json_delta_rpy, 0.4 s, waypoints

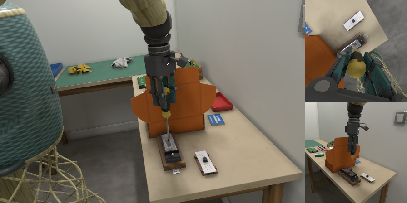R 557 -139 239, 0 1 -100, -82 -58 -1, 31. Camera 456 -809 549, 9 90 -42, 98 -15 -12

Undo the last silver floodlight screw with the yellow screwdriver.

{"arm": {"position": {"x": -0.3, "y": 18.1, "z": -0.8}, "rotation": {"roll": 0.4, "pitch": 0.9, "yaw": -46.6}, "grip": 0.19}}
